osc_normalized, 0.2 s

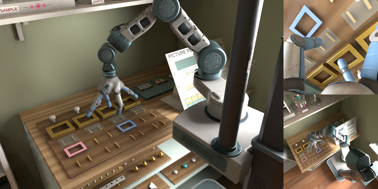R 463 259 73, -1 0 -100, 100 0 -1, 58, tips 0 -39 158, 124 0 138, 0 39 158, -123 0 138. Base. Camera -375 694 645, 72 -51 -48, -59 -80 -4

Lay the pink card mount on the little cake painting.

[-0.109, 0.273, -0.001, -0.007, 0.000, 0.010, 0.27, 0.000, 0.000, 0.000, 0.000, 0.000, 0.000, 0.000, 0.000, 0.000, 0.000, 0.000, 0.000, 0.000, 0.000, 0.000]
